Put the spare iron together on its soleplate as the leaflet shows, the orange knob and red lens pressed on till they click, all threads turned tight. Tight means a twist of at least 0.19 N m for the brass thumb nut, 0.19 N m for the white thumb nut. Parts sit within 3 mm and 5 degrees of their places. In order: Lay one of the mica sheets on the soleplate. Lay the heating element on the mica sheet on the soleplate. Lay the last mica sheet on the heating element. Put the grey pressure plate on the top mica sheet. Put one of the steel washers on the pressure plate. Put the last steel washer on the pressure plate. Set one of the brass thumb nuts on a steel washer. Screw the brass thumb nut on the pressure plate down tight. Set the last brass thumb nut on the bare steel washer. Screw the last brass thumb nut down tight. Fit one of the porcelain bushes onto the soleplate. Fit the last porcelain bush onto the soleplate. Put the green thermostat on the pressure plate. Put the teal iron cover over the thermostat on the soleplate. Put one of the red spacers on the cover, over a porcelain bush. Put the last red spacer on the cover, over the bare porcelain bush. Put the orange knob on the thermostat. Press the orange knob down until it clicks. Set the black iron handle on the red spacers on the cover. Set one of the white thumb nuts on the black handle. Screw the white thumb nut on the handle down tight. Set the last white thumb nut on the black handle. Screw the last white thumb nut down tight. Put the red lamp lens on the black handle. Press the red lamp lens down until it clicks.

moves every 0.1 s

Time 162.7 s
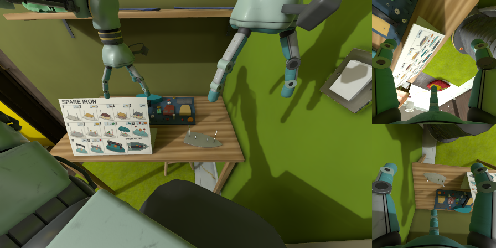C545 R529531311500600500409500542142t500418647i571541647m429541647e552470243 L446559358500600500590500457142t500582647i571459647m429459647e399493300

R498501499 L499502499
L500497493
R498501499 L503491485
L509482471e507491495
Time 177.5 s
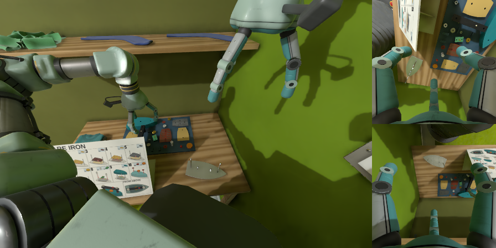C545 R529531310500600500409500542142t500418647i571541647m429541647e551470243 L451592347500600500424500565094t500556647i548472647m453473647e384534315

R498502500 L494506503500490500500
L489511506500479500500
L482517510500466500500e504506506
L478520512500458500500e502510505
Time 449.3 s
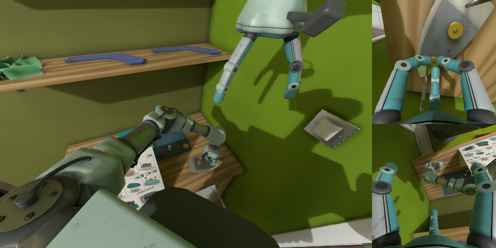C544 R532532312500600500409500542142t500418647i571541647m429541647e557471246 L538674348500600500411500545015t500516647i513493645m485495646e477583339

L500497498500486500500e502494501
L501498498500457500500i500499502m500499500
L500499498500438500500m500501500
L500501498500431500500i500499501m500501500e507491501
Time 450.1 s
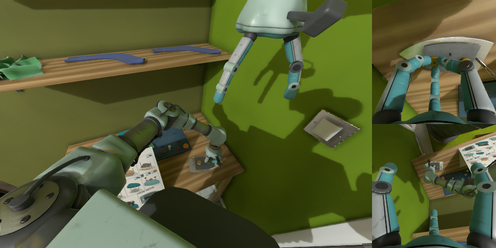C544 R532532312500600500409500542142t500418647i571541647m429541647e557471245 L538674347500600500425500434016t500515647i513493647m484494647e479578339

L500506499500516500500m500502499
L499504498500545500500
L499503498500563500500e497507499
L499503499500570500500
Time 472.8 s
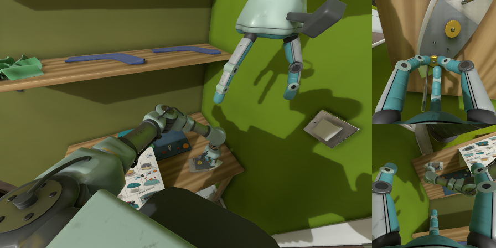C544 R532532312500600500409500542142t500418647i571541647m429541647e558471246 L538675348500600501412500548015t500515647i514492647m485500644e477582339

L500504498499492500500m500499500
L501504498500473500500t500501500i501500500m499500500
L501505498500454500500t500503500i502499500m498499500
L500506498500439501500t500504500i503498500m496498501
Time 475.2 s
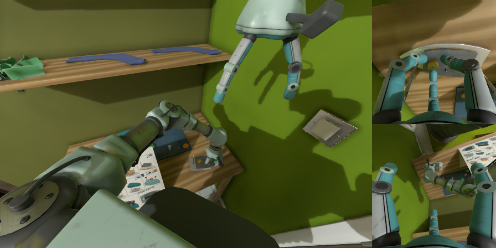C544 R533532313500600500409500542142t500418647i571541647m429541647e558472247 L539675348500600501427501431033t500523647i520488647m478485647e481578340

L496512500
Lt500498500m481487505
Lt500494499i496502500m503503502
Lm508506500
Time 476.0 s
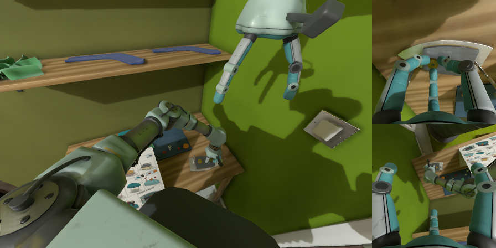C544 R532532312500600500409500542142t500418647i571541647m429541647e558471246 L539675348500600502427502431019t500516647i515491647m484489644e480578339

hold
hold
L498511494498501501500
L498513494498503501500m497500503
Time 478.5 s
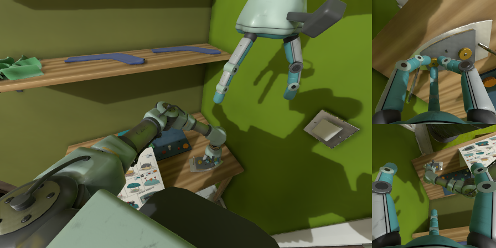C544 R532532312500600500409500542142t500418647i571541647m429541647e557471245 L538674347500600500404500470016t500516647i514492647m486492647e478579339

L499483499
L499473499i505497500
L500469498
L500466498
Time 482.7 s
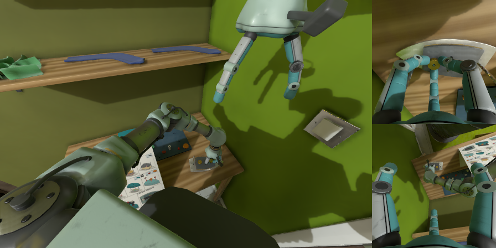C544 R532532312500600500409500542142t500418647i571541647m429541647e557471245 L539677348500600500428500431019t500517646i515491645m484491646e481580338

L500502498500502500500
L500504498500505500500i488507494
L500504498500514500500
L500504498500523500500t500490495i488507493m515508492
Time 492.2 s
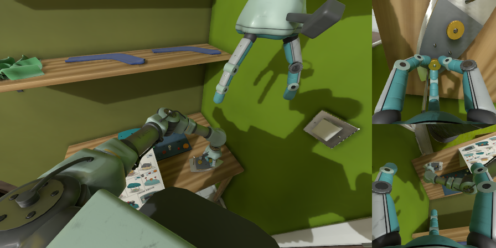C544 R532532312500600500409500542142t500418647i571541647m429541647e558471246 L539678349500600500411500546019t500518646i514493645m484491645e480585337

L501500498500473500500t500501500i501500500m499500500
L501499498500453500500t500502500i502499500m498499500
L500498498500439500500e505488503
L500497499500434500500
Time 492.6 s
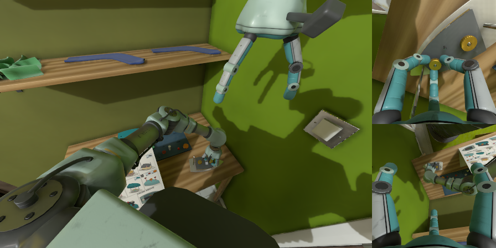C544 R532532312500600500409500542142t500418647i571541647m429541647e557471245 L539678348500600500400500494024t500521646i517493645m482489645e479583337

L500498499500433500500
L500499499500436500500
L499501499500455500500
L499501499
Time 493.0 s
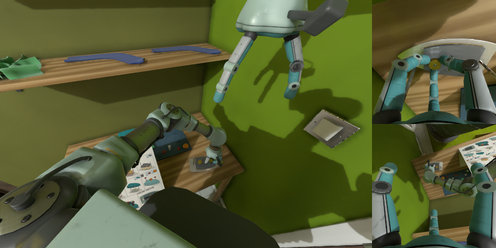C544 R532531312500600500409500542142t500418647i571541647m429541647e557471245 L539677348500600500426500433024t500521646i517492645m482489645e481580338

L499501499500493501500
Lm501502499
hold
Lt500498501i499499502m498499501
Lt500497501i498499502
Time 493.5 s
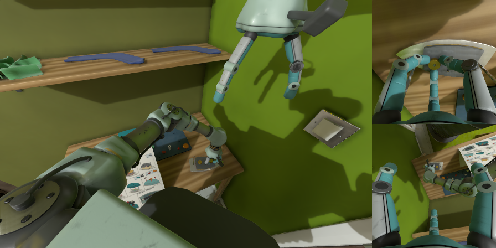C544 R532532312500600500409500542142t500418647i571541647m429541647e557471245 L539677348500600500428500431024t500520646i517492646m481489646e481580338

Lt500496500i497500501m498499501
Lt500497499i496501498m504502499
Lt500492495i489506493m512507494
Lt500492495i489507493m512507494
Lt500490495i487507493m512507494
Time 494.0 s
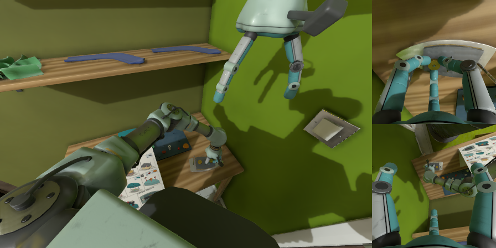C544 R532532312500600500409500542142t500418647i571541647m429541647e557471245 L539677348500600500428499431020t500517645i514492645m483490645e482580338

L500503499500502499500i487507493m513508494
L499505499500505499500
L499505499500514500500
L499504499501523500500t500488494i485508491m515508492
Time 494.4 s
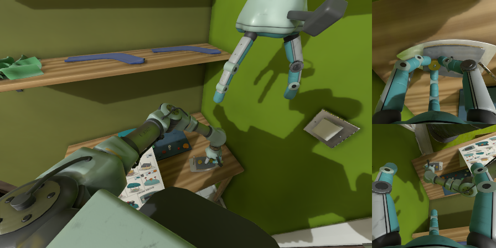C544 R532532312500600500409500542142t500418647i571541647m429541647e557471246 L539678348500600500424500435019t500517645i514492645m483491645e481581338

L499504499501532500500t500486493i483510490m517509491
L499504499500534500500t500484492i482512488m519510489
L500504499500525500500
Lm520509490
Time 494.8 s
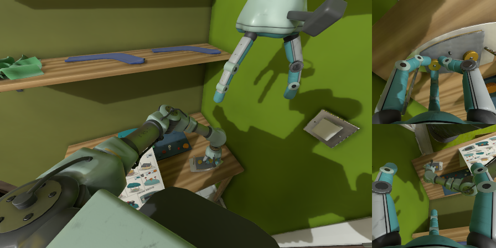C544 R532532312500600500409500542142t500418647i571541647m429541647e557471246 L539678348500600500406500466018t500517645i513493645m483492644e480582338

L500504499500504500500i483511489
hold
hold
L500503499500497500500t500488494i487509492m515507493
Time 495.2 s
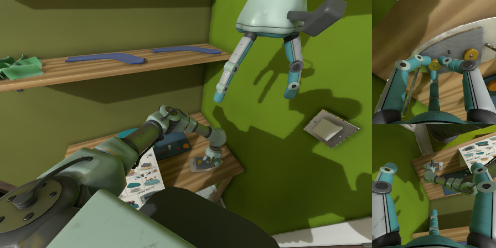C544 R532532312500600500409500542142t500418647i571541647m429541647e558471246 L539678348500600500405500470018t500517645i514493645m483491645e480582338

L500502499500491500500t500496498i495503498m505502498
L500500499500473500500t500501500i500499500m499500500e504493501
L500498499500457500500t500502500i501499500m498499500
L500498499500461500500t500501500
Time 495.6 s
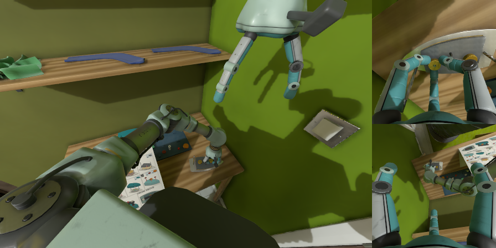C544 R532532312500600500409500542142t500418647i571541647m429541647e557471246 L539677348500600500415500447022t500520646i516493645m482490645e481580338

hold
L499500498500493500500
hold
hold
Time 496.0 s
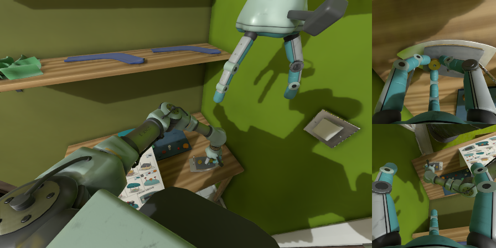C544 R532531312500600500409500542142t500418647i571541647m429541647e557471245 L539677348500600500428500431024t500520645i516492645m481489645e481580338

Lm501501500
L499500499i499500499m501502499
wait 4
Li498500499m501501500
L499500499
hold
Lm502501500
L499500499i497501500
Li497501499m502501499
hold
Lt500498501i501499501m499498501
Li502499501m498498501
Lt500497501i502499501m498498501
Lt500499499i497502499m503501499
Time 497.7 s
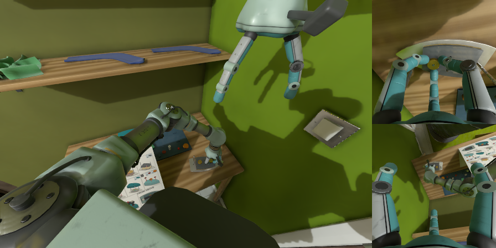C544 R532531312500600500409500542142t500418647i571541647m429541647e557471245 L538677348500600500428500431025t500518647i518490646m480489646e481579338

Lt500494497i490506496m510506497
Lt500494497i489506496
L500501499t500494497i490505495m509505496
L499503499500502500500t500492497i488506494m511505495
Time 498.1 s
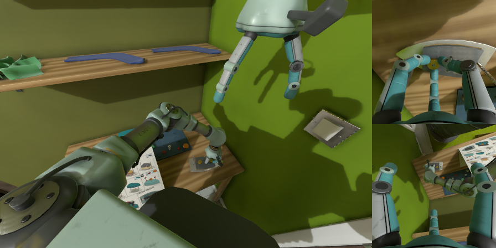C544 R532532312500600500409500542142t500418647i571541647m429541647e557471245 L538677348500600500427500431020t500516645i516492646m483491646e481579338

L499506499500505500500t500491496i486507493m513506494
L499506499500514500500
L499505499500523500500t500490495i484507492m515507493
L499505499500532501500t500488494i483508490m517508491
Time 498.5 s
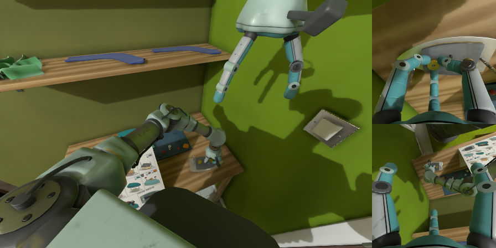C544 R532531312500600500409500542142t500418647i571541647m429541647e558471246 L539677349500600500416500445019t500516645i515492645m483491645e481581338

L499505499500534501500t500487493i481509489m519509490
L500504499500525500500
L500504499500513500500
hold
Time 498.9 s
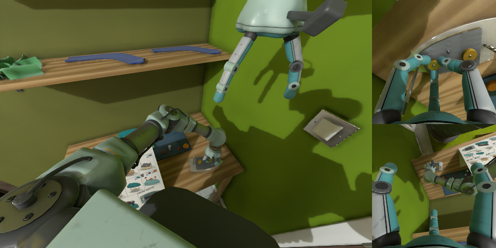C544 R532532312500600500409500542142t500418647i571541647m429541647e558471246 L539677349500600500405500469018t500516645i515493645m483491645e480582338

hold
hold
L500504499500512500500
L500504499500524500500
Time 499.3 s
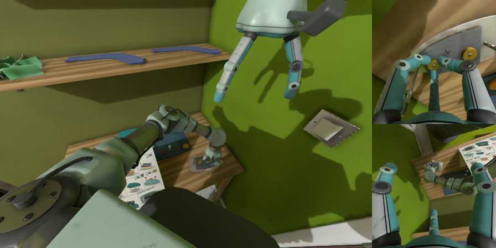C544 R532532312500600500409500542142t500418647i571541647m429541647e558471246 L539677349500600500403500476018t500516645i515493645m483491645e480582338

L500504499500533500500e501501499
L500504499500533500500e502501499
L500504498500524500500e501501499
Le501502499
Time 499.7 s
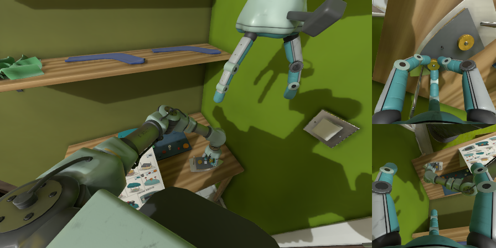C544 R532532312500600500409500542142t500418647i571541647m429541647e558471246 L538678349500600500400500510018t500516645i515493645m483491645e480582338

hold
hold
hold
L500504498500511500500
L500504498500521500500
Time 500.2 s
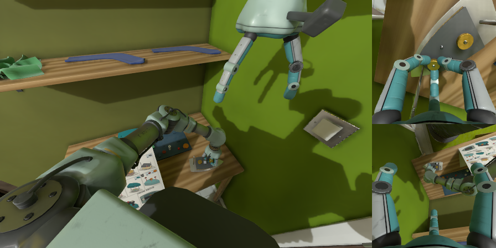C544 R532532312500600500409500542142t500418647i571541647m429541647e558471246 L538678349500600500401500513018t500516645i515493645m483491645e480582338

L500504498500530500500
L501504498500530500500
L501504498500522500500
Lt500487494i482509490m520508489
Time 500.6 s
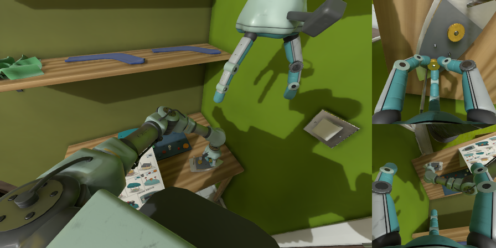C544 R532532312500600500409500542142t500418647i571541647m429541647e558471246 L538678349500600500410500544018t500516645i514492645m482492645e479584338

hold
hold
L501503498500498500500t500490496i486507493m516505493
L501503498500496500500t500497499i495503498m506502498
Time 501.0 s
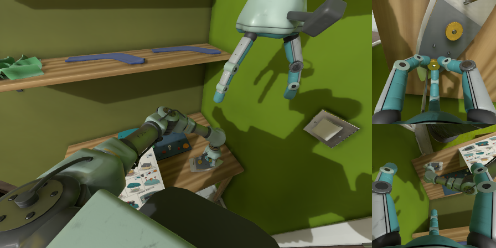C544 R532532312500600500409500542142t500418647i571541647m429541647e558471246 L538678349500600501411500547019t500516645i515492645m482492645e479584338

L501501498499496500500t500501500i501500500m499500500
L501499498t500502500i502499500m498499500
L500498498500499500500t500503500i502498500m497498500
L500497498500496500500
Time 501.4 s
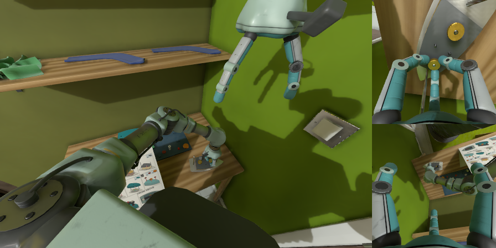C544 R532532312500600500409500542142t500418647i571541647m429541647e557471246 L538677348500600500410500543024t500519646i517491645m480491645e479583338

L500498498500479500500t500501499m499499500
L500499499500459500500t500502500i502499500m501500500
L500500499500445500500t500503501i503498501m501499501
L500501499500439500500t500503501m500498501
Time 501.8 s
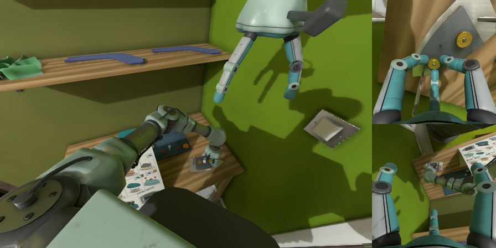C544 R532532312500600500409500542142t500418647i571541647m429541647e557471245 L538677348500600500400500507028t500521646i519490646m480490645e479582338

L500501499500438500500t500503501i502498501e506491500
L500502499500441500500
L500501499500459500500
L500501498500478500500
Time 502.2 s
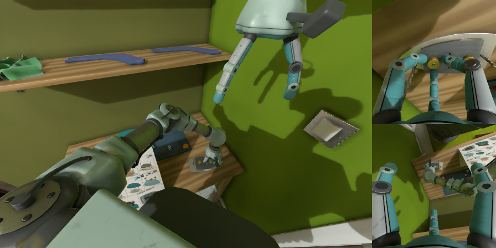C544 R532532312500600500409500542142t500418647i571541647m429541647e557471245 L538677348500600500418500442032t500524646i520488646m479488646e480580338

L500501498i501500500
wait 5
L500500499
hold
hold
Lt500495500i496502500m503502500
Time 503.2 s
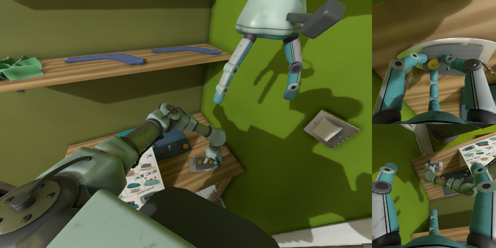C544 R532532312500600500409500542142t500418647i571541647m429541647e557471246 L538677348500600500422500437032t500524647i521488646m479488646e481580338

hold
Lt500495500i496502500m504502500
Lt500495500i496502500m504502500
Lt500499500i499500500m501500500
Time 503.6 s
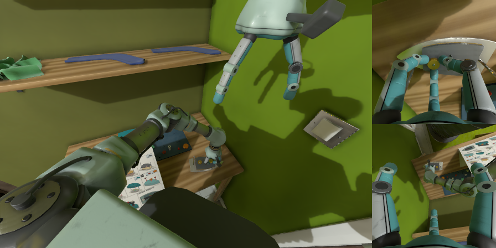C544 R532532312500600500409500542142t500418647i571541647m429541647e557471245 L539677348500600500422500437023t500518647i517490647m482490647e481580338

Lt500496498i494503497m506503497
Lt500491495i488507493m512507493
Lt500488494i484509491m516509491
L501502498500501500500t500490495i486508492
L500504498500503500500
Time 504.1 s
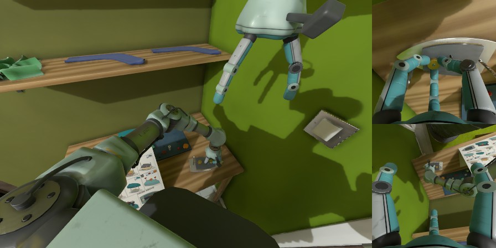C544 R532532312500600500409500542142t500418647i571541647m429541647e557471245 L539678348500600500422500438019t500516645i515491645m483491646e481580338

L500505499500510500500
L500505499500519500500t500489495i486508493m516508492
L500504499500528500500t500487494i484509491m519508490
L500504499500534500500t500486493i482510490m521509489
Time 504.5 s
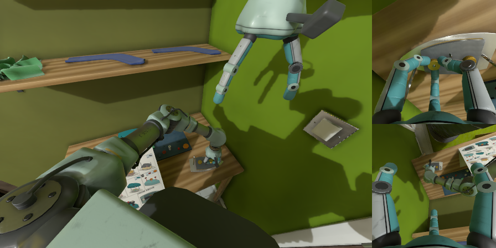C544 R532532312500600500409500542142t500418647i571541647m429541647e558471246 L539678348500600500412500453019t500516645i514491645m482493645e481582338

L500504499500530500500t500485492i482511489m523508487
L500504499500519500500i483512489
Lm524506488
hold
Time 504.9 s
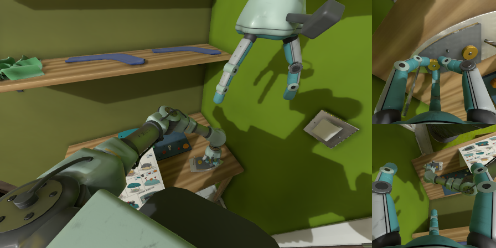C544 R532532312500600500409500542142t500418647i571541647m429541647e558471246 L539678348500600500403500477018t500516645i513490645m482495645e480583338

Li484514489m524503488
hold
L500503498500507500500
L500503498500517500500i485515489m525502488
L501503498500520500500
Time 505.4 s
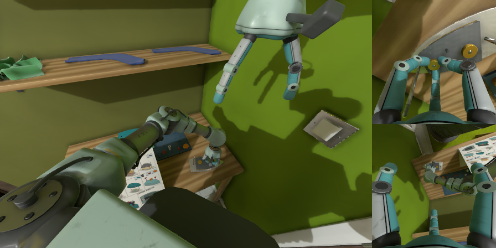C544 R532532312500600500409500542142t500418647i571541647m429541647e558471246 L539678348500600500401500484018t500516645i514490645m482495645e480583338

L501503498500515500500
Li484516489m525502489
hold
hold
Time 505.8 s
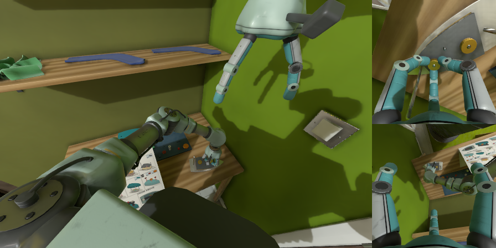C544 R532532312500600500409500542142t500418647i571541647m429541647e558471246 L539678348500600500400500497018t500517645i514491645m485490645e479584337

L500503498500512500500t499484492i485515489m522508488e503499500
L500503498500524500500
L501503498501533500500
L501503498501534500500
